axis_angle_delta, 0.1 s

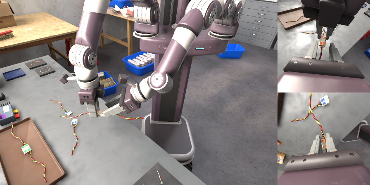R 479 -376 91, -1 1 -100, -100 0 1, 20. L 475 -323 100, 0 -83 -56, -100 1 -1, 38. Camera 967 -195 542, -81 -3 -59, -4 100 1

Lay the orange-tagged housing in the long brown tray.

right position: 0.4 -2.9 -1.1; rotation: -0.26 -0.43 -0.86 3.5; gripper: 0.0
left position: -2.8 -1.7 1.2; rotation: 0.00 0.01 -1.00 6.5
